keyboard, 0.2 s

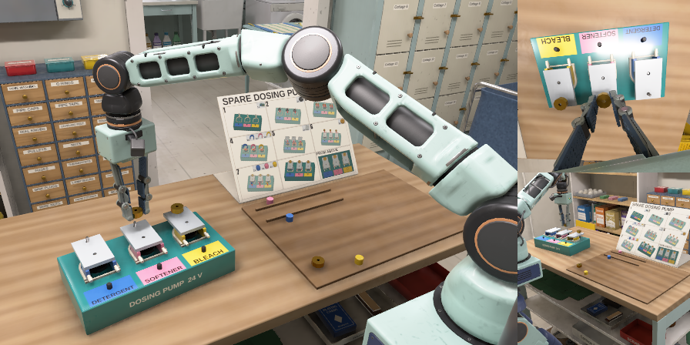R -242 485 757, 1 100 -1, -71 0 -71, 26. Base. Camera 635, 1 46 89, 100 -3 0

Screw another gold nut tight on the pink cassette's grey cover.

> a1 f6 s1 q2 x10
